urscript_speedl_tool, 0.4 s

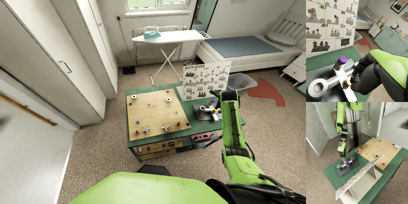R 460 594 411, 0 100 0, 81 0 58, 17, tips 15 30 124, 24 63 125, 6 61 125, -10 44 55. Base. Camera 734, 0 80 60, 100 0 0

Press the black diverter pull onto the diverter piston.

speedl(in_tool([-0.012, 0.037, -0.001, 0.00, 0.00, 0.07]), a=5)
rq_move(251)
set_thumb([0.000, 0.000, 0.000])
set_index([0.000, 0.000, 0.000])
set_middle([0.000, 0.000, 0.000])
set_ring([0.000, 0.000, 0.000])
set_base([0.000, 0.000, 0.000])
